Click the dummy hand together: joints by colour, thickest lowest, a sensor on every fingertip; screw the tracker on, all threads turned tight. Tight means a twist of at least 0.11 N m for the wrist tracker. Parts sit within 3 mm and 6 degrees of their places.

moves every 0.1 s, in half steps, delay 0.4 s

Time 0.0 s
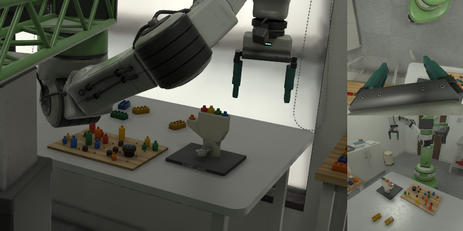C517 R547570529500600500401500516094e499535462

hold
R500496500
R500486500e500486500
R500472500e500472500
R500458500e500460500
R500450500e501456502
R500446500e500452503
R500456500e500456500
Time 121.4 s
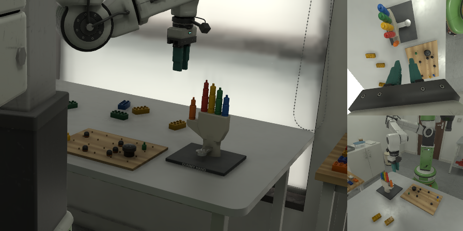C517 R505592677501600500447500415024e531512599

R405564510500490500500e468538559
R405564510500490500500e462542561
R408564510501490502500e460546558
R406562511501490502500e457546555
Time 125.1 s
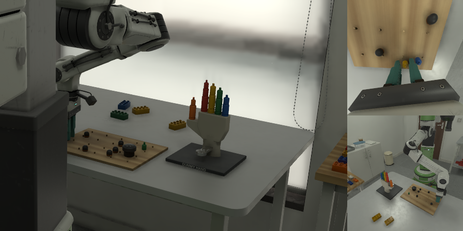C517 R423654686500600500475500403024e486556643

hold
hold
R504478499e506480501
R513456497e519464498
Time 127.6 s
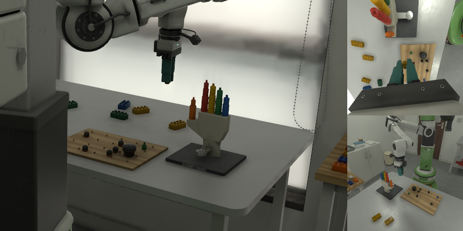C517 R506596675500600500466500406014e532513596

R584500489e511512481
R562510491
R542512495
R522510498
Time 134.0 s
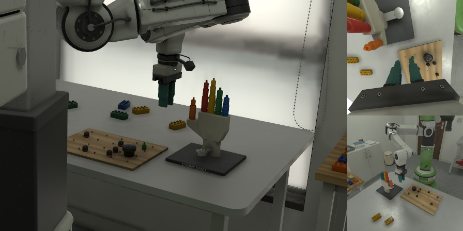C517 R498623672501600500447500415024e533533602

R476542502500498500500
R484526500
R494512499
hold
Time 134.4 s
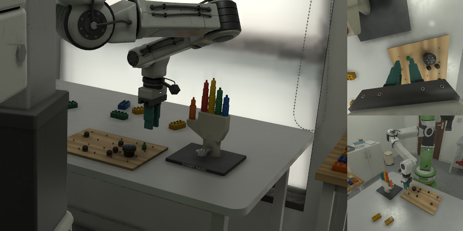C517 R489640673500600500450500414024e530544608

hold
hold
R500514500e497506505
R498528501e497514503
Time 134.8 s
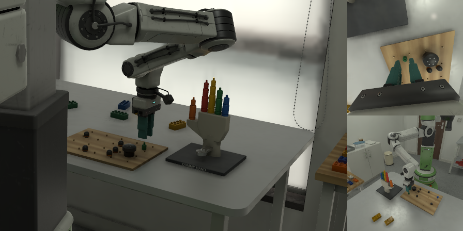C517 R486645673500600500450500413024e529547609

R498534501501500502500e495522504
R500532500e497520500
R502528499
R500518500
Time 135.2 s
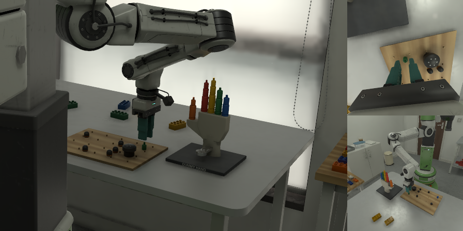C517 R486648673500600500450500413024e528549610

R500508500
hold
hold
R499500498500500500476
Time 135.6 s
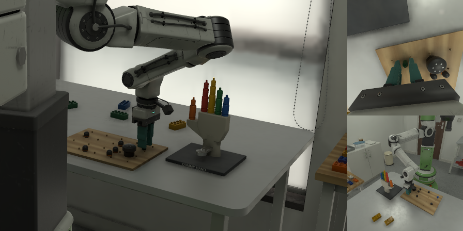C517 R486653673500600500450500413024e527552610

hold
hold
hold
hold
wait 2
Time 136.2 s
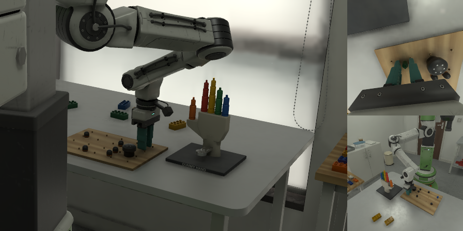C517 R486654673500600500450500413019e527553610

hold
R503478500
R507456499
R522432498500498500500
R536420497500496500500e521438475
R549410494500494500500
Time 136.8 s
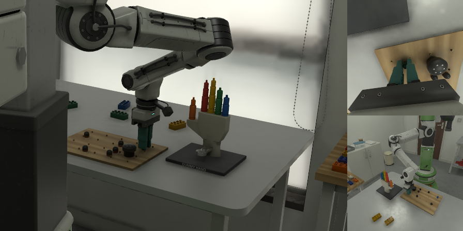C517 R486654673500600500450500413014e528552610

R555406495500494500500
R559404496500494500500e517430463
R559406494e512428464
R559406494499496498500
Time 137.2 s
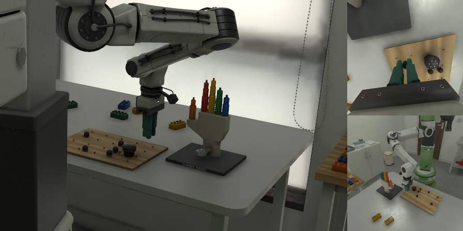C517 R492639672500600501452501412014e532540605

R559406494500494500500
R560406495500494500500
R560406495500496500500e502448465
R560406495497496500500e497448471
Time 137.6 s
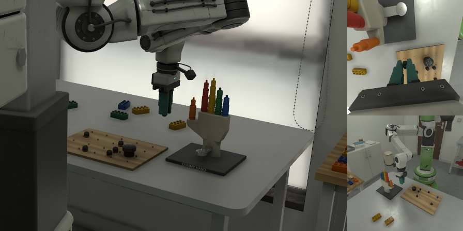C517 R504619671500600501455501411014e535526596

R562408494500494500500e497456471
R572422494500494500500e500470472
R581440492500496500500e503482475
R581476492500496500500e506502485
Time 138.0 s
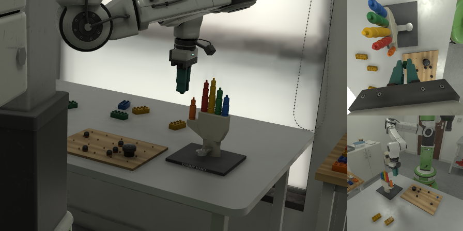C517 R516599670500600501459501409014e536515589

R573508492e508516491
R555524495499498498500
R536524497499498498500
R517516499
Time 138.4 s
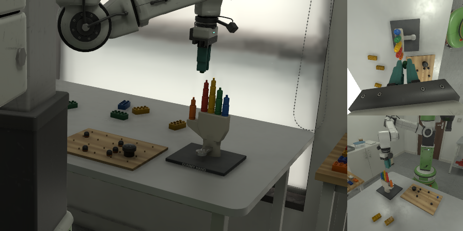C517 R532585669500600501462500408014e536511583

hold
hold
hold
hold
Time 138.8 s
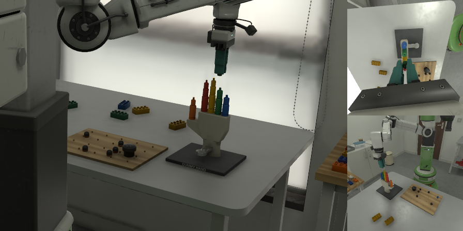C517 R542589668500600500464500407014e538515583

R500512500
R500526500
R497534500
R499532498
R500524500
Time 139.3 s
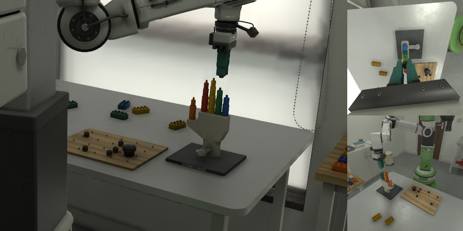C517 R542590668500600500464500407014e538516583

R500514500501504502500
R500506500501516502500e499494498
R500506497500530500500
R499506498499536498500
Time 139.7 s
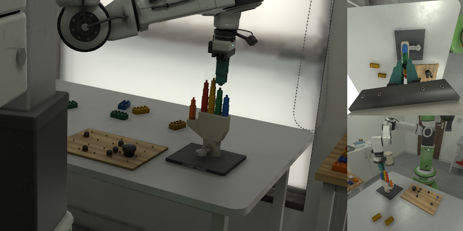C517 R542597668500600500464500407014e539520584

R499508498500536500500
R499506498500524500500
hold
hold
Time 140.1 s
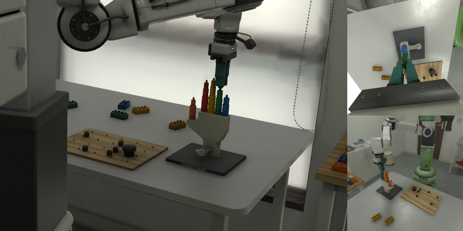C517 R542598668500600500448500415014e538519584

hold
R500508500
R500510500
R500514500
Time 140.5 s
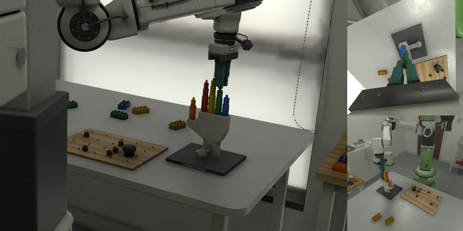C517 R542598668500600500439501421014e538519584

R499518498
R499524498
R499526498
R499526498
hold
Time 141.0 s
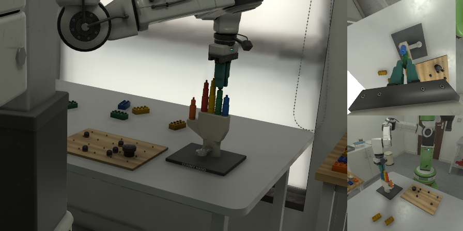C517 R542599668500600500439500421014e539520584

hold
hold
R499508498
R499496498
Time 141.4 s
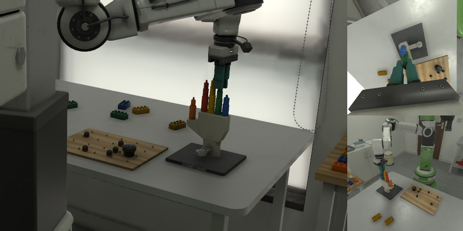C517 R542600668500600501439501421014e539520584

R499494498e499492498
Re497488500
R500494500
hold
hold
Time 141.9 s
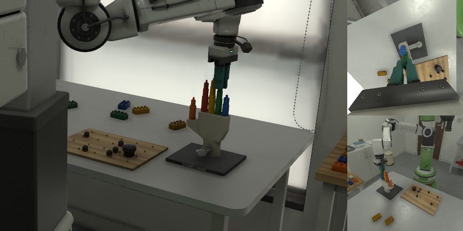C517 R542600668500600500439500421014e539520584

R500494500500500500510
hold
hold
hold
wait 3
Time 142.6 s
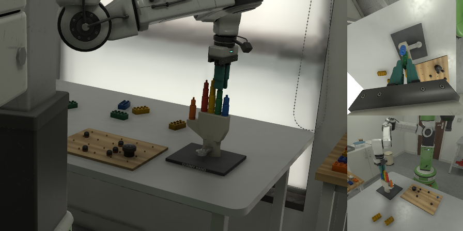C517 R542600668500600500439500421014e538519584

hold
R499490498
R499468498
R487446500
R468432502500498500500
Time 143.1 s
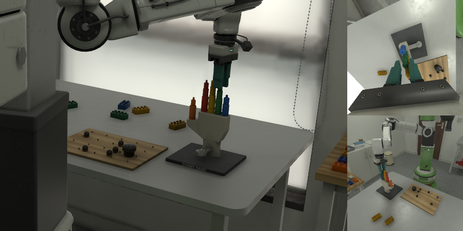C517 R542599668500600500439500421024e538519584

R440444505500496500500e487458503
R411476507e486468511
R394510508500496500500e488486523
R392532510e490500529
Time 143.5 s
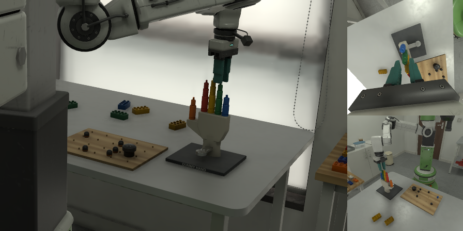C517 R540591668500600500439500421024e537514583

R395544507500496500500e490510536
R400552506e491518540
R403556507500498503500e490524544
R401556508500496503500e486526550
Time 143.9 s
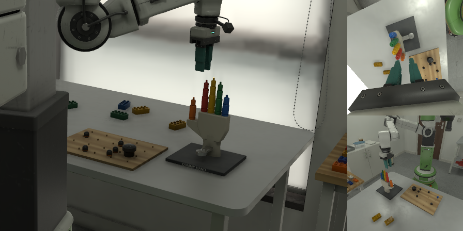C517 R522588669501600500441501419024e535510587

R401556508e481530556
R401556508500496500500e478530559
R404556508e475532558
R403556507500496500500
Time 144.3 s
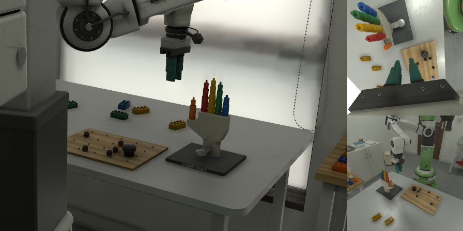C517 R501599671500600500443500418024e532514597

R403556507
R401556508502496499500
R404556508e455540562
R401556508501498502500e448540563
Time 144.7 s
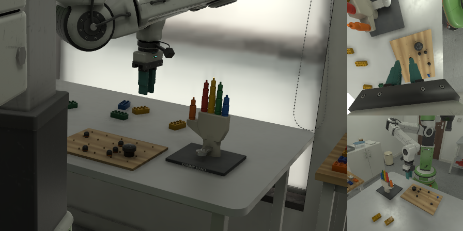C517 R480611672500600500445500417024e527522610

R404556508501496502500
R404556508
R403558507500496500500
R405558507e431554551
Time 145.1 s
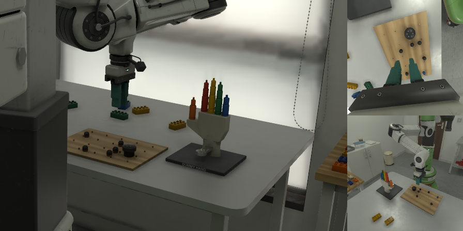C517 R460623674501600500447501415024e517531623

R413556506500498500500e434544543
R423548506501498502500e436542536
R438540503e450536525
R454524504500498500500
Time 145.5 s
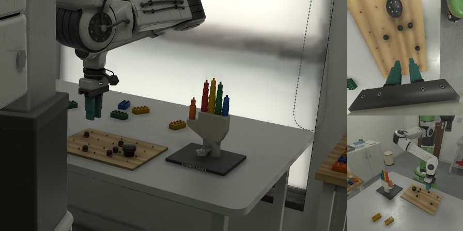C517 R439636676500600500449500414024e503542635

R473518501500498500500
R488506502
hold
R500498500
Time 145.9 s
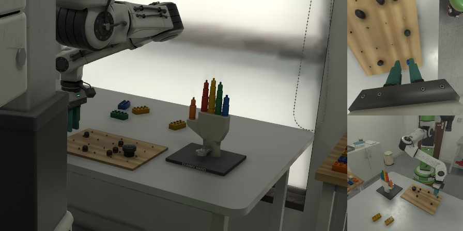C517 R424645677500600500450500413024e492550641

hold
R500502500
R500518500
R502534499
R502534499
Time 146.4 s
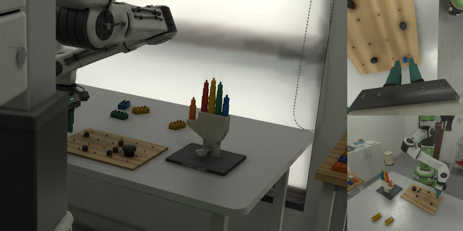C517 R422647677500600500451500413024e491551641

R500526500
R500514500
hold
hold
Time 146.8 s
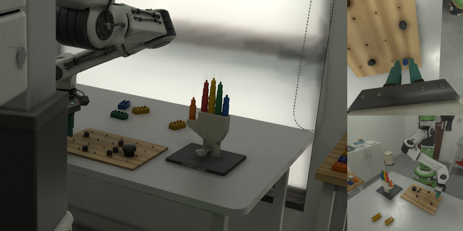C517 R422652677500600500451500413024e490554641

R499500498500500500476
hold
hold
R500498500
hold
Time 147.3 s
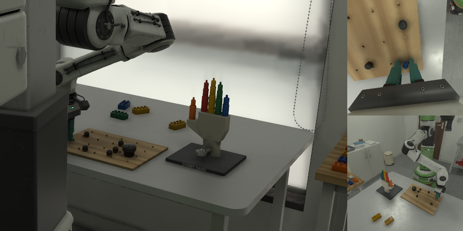C517 R422654677500600500451500413024e490556641

hold
hold
hold
R504478499
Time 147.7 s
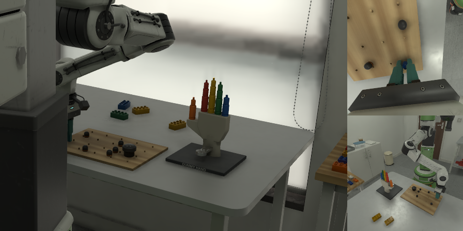C517 R422654677500600500451500413014e490556641

R513456500e519464498
R539442497e535452490
R566440493500498500500e561444474
R588438491500496500500
R596440489
R598438491499496498500
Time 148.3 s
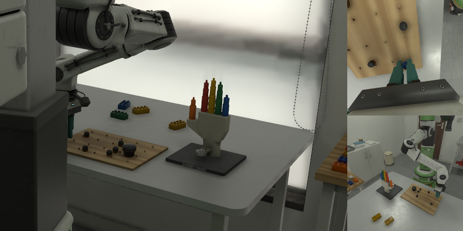C517 R424648677500600501451500413014e494550640

R599442489e564444446
R599442489498496501500e562442440
R599442489e556446439
R599442489500498500500e553448435
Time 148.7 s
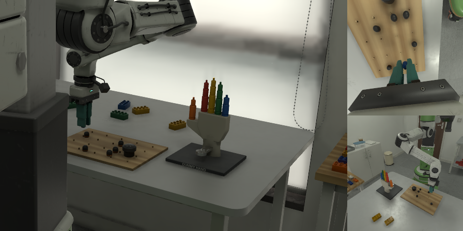C517 R442635675500600501453501412014e509539631

R598442491499498498500e547448434
R599442489499496498500e540454435
R599440492e537454431
R599442489500496500500e531460434
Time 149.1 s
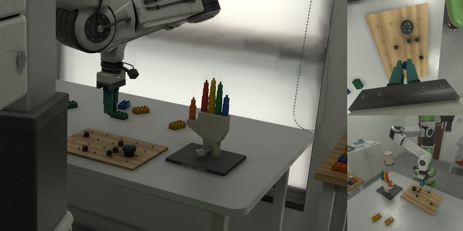C517 R463623673499600500455500411014e522527618

R599442489e527462435
R599442489500496500500e522466438
R598442491e518468442
R598440491499498498500e517480445
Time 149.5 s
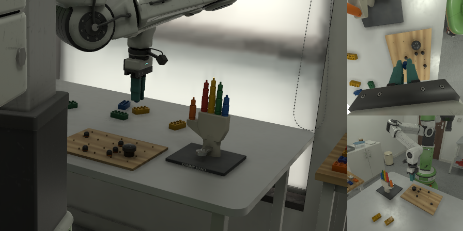C517 R484611671500600500457500410014e530518603

R599440489499498498500e523506446
R601442491500496500500
R601448491500496500500
R605462490
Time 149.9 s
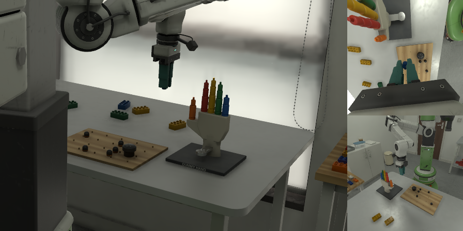C517 R505599669500600501459500409014e534512591

R606480489499498498500e508504478
R595506490e507514487
R578524491502498499500e509524492
R557530495502498499500e508524494
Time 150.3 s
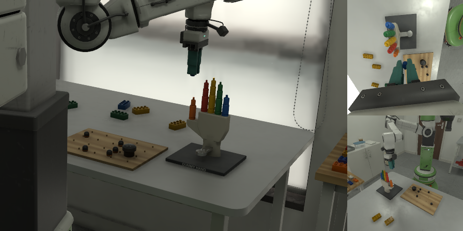C517 R526587667500600500461500408014e537513582

R537524496
R517516499
hold
hold
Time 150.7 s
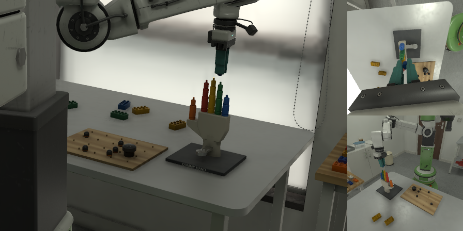C517 R544589665500600500463500407014e539517580

hold
hold
hold
hold
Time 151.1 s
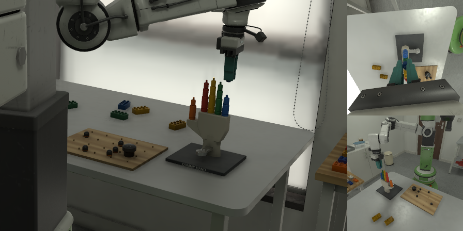C517 R548592665500600500463500407014e539519580

hold
R497518500498498501500
R498536501
R500546500
R500542500
R500530500
R500516500500502500500
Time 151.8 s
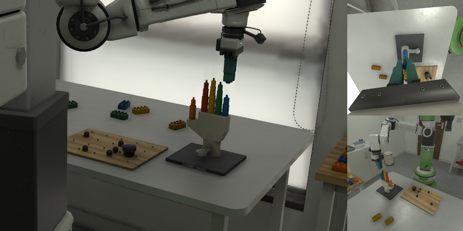C517 R548596665499600500464499407014e540521581

R500508497500516500500e498494501
R499506498500530500500
R499506498500536500500
R499506498500536500500
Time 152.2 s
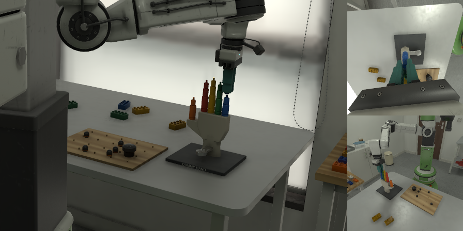C517 R548602665499600500463499407014e540525581

R499506498500524500500
hold
hold
R500506500
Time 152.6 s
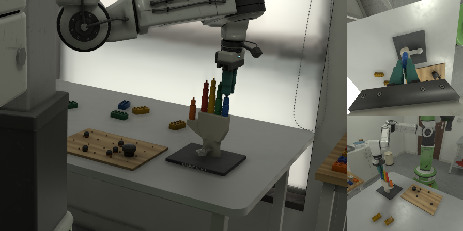C517 R548603665500600500443500418014e540524581

R500508500
R499512498
R499518498
R499524498
R499526498
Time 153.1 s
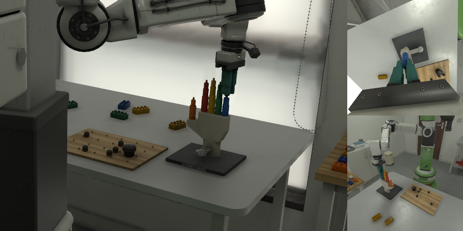C517 R548603665500600500439500421014e540524581

R499524498
hold
hold
hold
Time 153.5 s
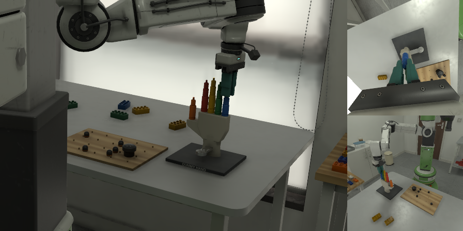C517 R548604665500600500439500421014e540525581

R499508498
R499496498e499492498
R499494498e498490501
hold
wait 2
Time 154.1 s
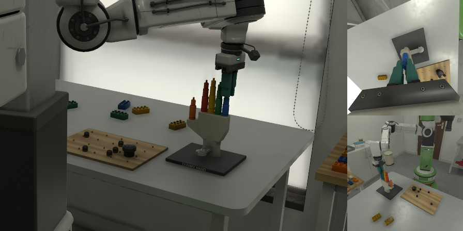C517 R548605665500600500439500421014e540525581

R500494500500500500513
hold
hold
hold
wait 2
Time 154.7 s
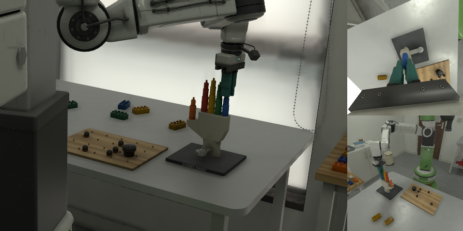C517 R548605664500600500439500420014e540525581

R499490498
R499470498
R496446501
R488424502500498500500e491454495
